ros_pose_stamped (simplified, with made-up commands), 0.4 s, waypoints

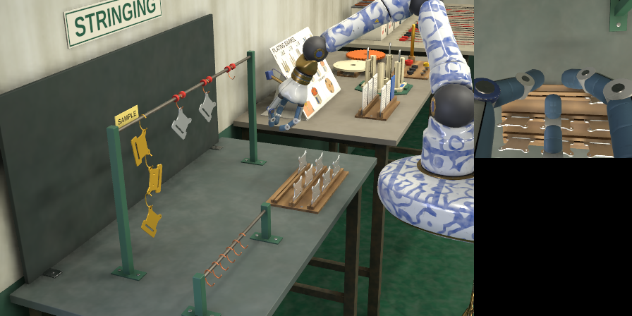R 567 -63 194, 43 11 -89, -46 -82 -33, 21, tips 0 -19 146, 16 9 146, -16 9 146. Base. Camera -136 1674 855, 40 -83 -38, -91 -42 -4
pose: {position: {x: 0.5672, y: -0.0630, z: 0.1942}, orientation: {x: -0.934, y: 0.273, z: -0.198, w: 0.117}}
gripper: {position: 0.0212}
thumb: {thumb_x: 0.0000, thumb_y: -0.0187, thumb_z: 0.1464}
index: {index_x: 0.0163, index_y: 0.0091, index_z: 0.1462}
middle: {middle_x: -0.0160, middle_y: 0.0094, middle_z: 0.1462}
base: {forward: 0.0000, left: 0.0000, turn_left: 0.000}

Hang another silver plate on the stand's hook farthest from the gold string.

pose: {position: {x: 0.5451, y: -0.0965, z: 0.1626}, orientation: {x: -0.864, y: 0.476, z: -0.163, w: -0.030}}
gripper: {position: 0.0214}
index: {index_x: 0.0164, index_y: 0.0091, index_z: 0.1462}
middle: {middle_x: -0.0156, middle_y: 0.0090, middle_z: 0.1462}
base: {forward: -0.0002, left: 0.0000, turn_left: 0.000}
